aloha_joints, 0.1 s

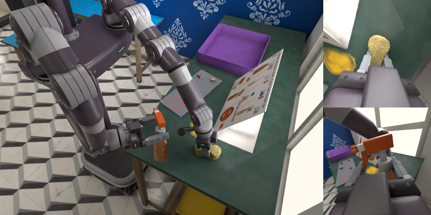R joints 22 50 63 77 -68 -93 -11, 445 -120 194, 70 72 -1, 72 -70 4, 76. L joints -24 99 -2 30 -13 41 45, 613 -27 26, 25 5 -97, 20 -98 0, 34. Torso joints 817. Base. Camera 656 -504 814, -31 57 -76, 88 48 0
[-0.428, 1.731, -0.027, 0.518, -0.225, 0.722, 0.779, 0.36, 0.378, 0.871, 1.095, 1.337, -1.183, -1.626, -0.196, 0.81, 0.817, 0.000, 0.000, 0.000]

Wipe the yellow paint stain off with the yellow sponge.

[-0.422, 1.616, 0.039, 0.627, -0.214, 0.649, 0.688, 0.32, 0.378, 0.869, 1.095, 1.338, -1.183, -1.627, -0.198, 0.78, 0.817, 0.000, 0.000, 0.000]
